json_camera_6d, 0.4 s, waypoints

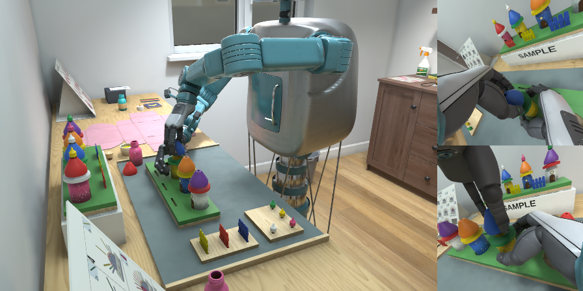R -130 70 1057, 35 76 -55, -92 16 -37, 50, tips 15 14 124, 21 79 126, 4 79 125. L -131 9 1031, -1 94 34, 28 -32 90, 40, tips 16 -18 124, 20 -72 125, 5 -74 125. Base. Camera 520, -1 -93 -37
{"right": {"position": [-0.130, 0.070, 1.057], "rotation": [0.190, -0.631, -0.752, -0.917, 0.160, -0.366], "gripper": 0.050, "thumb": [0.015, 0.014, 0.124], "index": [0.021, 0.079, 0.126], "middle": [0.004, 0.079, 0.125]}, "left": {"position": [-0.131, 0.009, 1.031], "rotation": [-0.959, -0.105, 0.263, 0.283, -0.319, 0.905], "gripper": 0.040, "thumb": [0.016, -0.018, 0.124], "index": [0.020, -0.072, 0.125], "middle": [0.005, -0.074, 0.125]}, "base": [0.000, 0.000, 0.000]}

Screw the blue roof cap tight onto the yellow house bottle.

{"right": {"position": [-0.130, 0.070, 1.056], "rotation": [0.196, -0.634, -0.748, -0.917, 0.152, -0.369], "gripper": 0.050, "thumb": [0.015, 0.014, 0.124], "index": [0.021, 0.079, 0.126], "middle": [0.004, 0.079, 0.125]}, "left": {"position": [-0.131, 0.016, 1.031], "rotation": [-0.959, -0.105, 0.263, 0.283, -0.319, 0.905], "gripper": 0.025, "thumb": [0.017, -0.034, 0.121], "index": [0.020, -0.061, 0.123], "middle": [0.005, -0.067, 0.123]}, "base": [-0.001, 0.000, 0.000]}
